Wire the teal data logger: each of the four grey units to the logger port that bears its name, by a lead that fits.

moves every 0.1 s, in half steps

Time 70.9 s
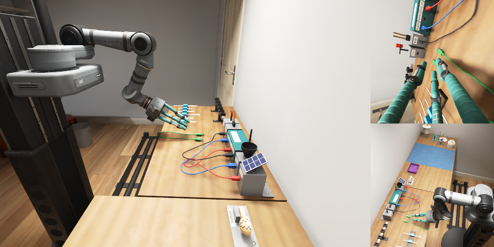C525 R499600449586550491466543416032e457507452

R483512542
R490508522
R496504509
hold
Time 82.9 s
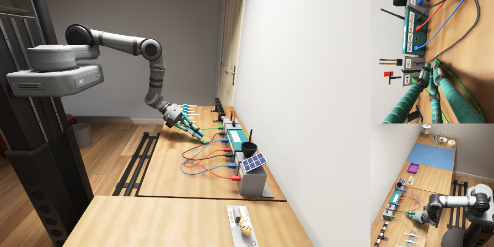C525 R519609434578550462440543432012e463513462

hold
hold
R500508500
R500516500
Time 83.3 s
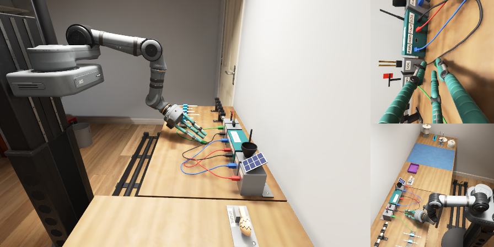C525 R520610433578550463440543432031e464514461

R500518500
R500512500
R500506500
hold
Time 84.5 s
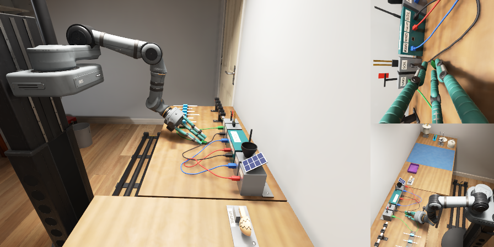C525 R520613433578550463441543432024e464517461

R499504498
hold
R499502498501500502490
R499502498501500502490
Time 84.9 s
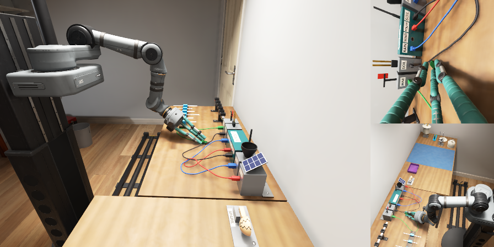C525 R520613433578550463440543432021e464517461

R500502500500500500479
hold
hold
hold
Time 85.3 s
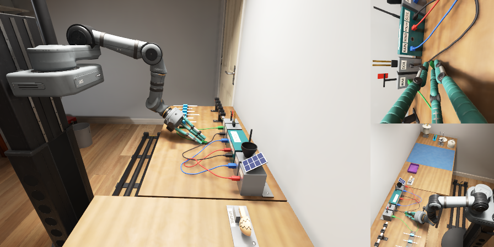C525 R520614433578550463440543432019e464518461

hold
hold
R488496512
R479490524499500498500
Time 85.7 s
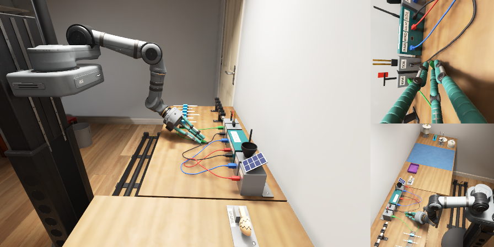C525 R518613435578550463441543432019e463517462

R480470521498496497500
R490456506499490498500
R512454477500482500500
R533460446500476500500
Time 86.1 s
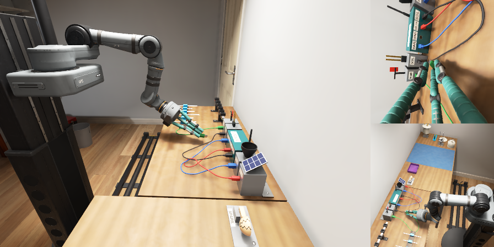C525 R518604433582549470448543426019e463510458

R547470426500474500500e526472359
R551476421500474500500
R548480423500476500500
R544484430502476499500
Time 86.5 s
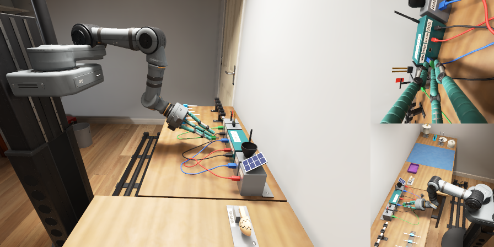C525 R528599417586549485462543418019e469504430

R535502445502480499500
R523518461500484500500
R516522479499488498500
R508520490
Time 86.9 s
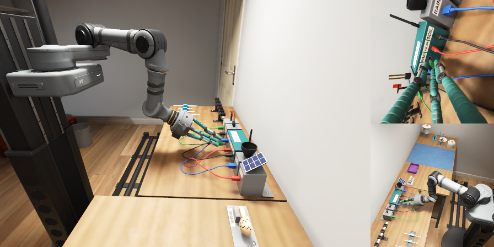C525 R533603410587548495471543415019e470507413

R504512495500498500500
hold
hold
hold
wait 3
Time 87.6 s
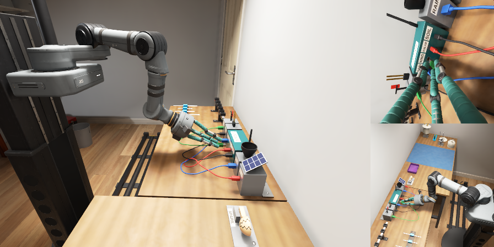C525 R534603409587548495471543415019e471509412

R502500499498498501500
R506500499498498504500
R510498497498498504500
R511498498499498503500
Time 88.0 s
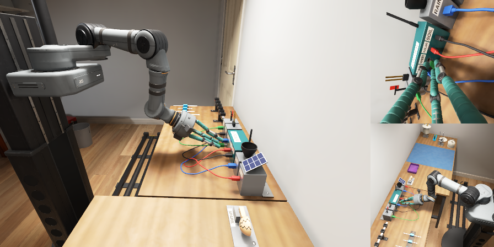C525 R535603409586550496472541414019e471507412

R510500501
R510500501
R509500499
R509500499
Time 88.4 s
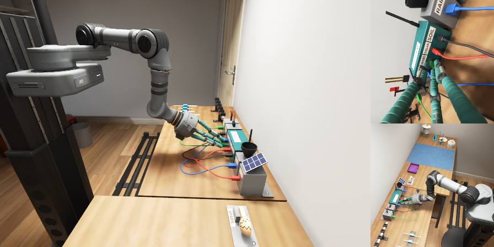C525 R537603409586551496472542413019e472507413

R509500499
R509500499
R509500499
hold
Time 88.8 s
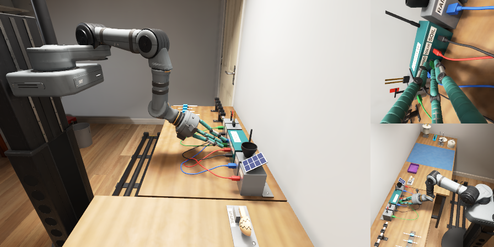C525 R538603409586551496472542414019e473507413

R506500499
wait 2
R511498498
R516498500
R521498499
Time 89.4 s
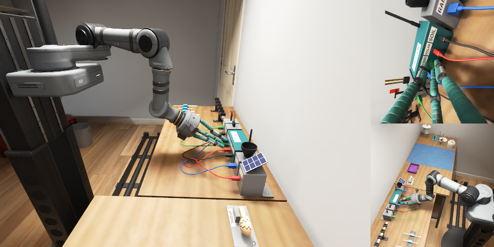C525 R539603409586551496471542414019e473506413

R522496498
R527496498
R528496500
R527496498
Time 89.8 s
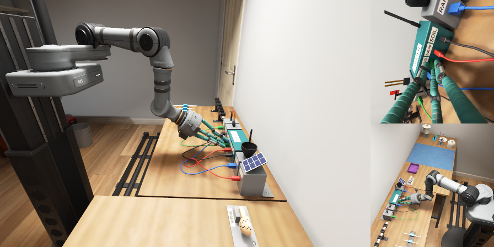C525 R540603409585553496471541414019e474506414

R525496499
R521498499
R516498500
R511500498
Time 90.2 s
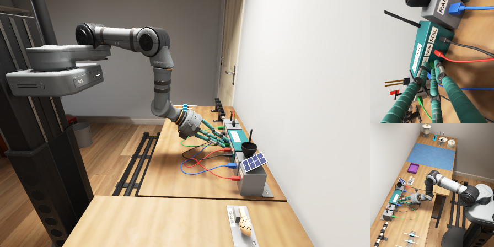C525 R540603409585552496471541414019e474506414

R504500500
R500502500
R496502500
hold
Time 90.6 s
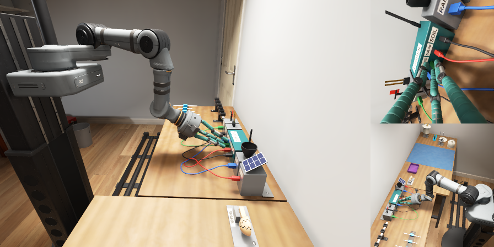C525 R540603409586551496472542414019e473507414

hold
R496502500500500500510
hold
hold
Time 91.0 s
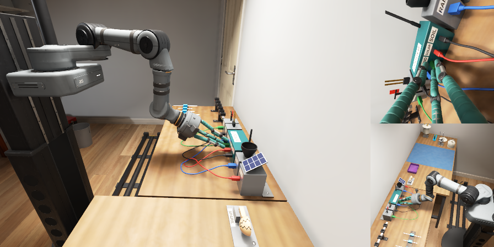C525 R540604409586550496472542414025e473508413

hold
R497498499
R488488500
R479476501
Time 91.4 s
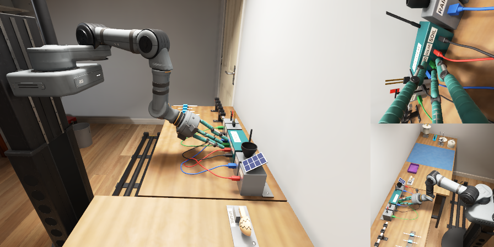C525 R538603409586550496472542413029e473506413

R468466498500500504500
R463458492500500512511
R462454483502502520500
R461452477503502528540
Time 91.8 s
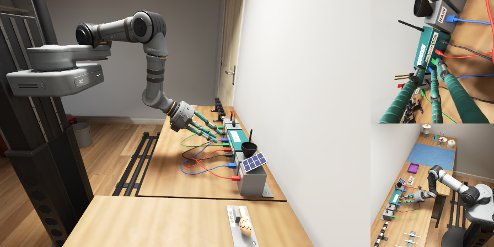C525 R531594407582557496468540414033e470492410

R460452475502502531540
R461454477504502530540
R464460479504500526536
R471468482502500520500
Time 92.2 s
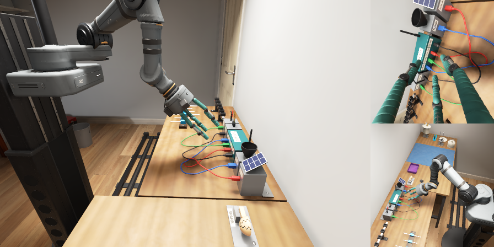C525 R522584402568574496459533415067e467470409

R481478488502502515500
R489488493501500509500
R495494496500500504500
R499498498
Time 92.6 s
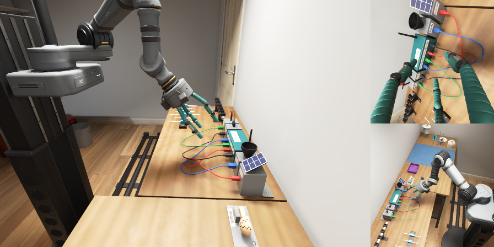C525 R519580400562578496456531416085e465464408

hold
hold
hold
hold
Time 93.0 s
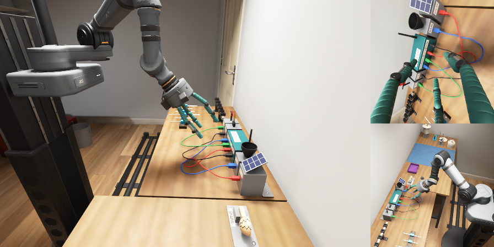C525 R519580400562579496456531416085e465464409

hold
hold
hold
hold
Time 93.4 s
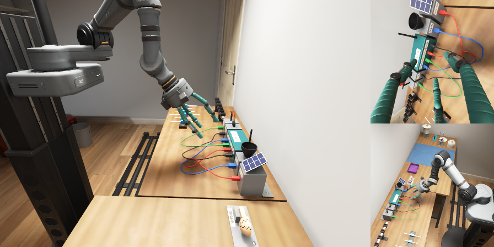C525 R519580400562579496456531416085e465464409

done
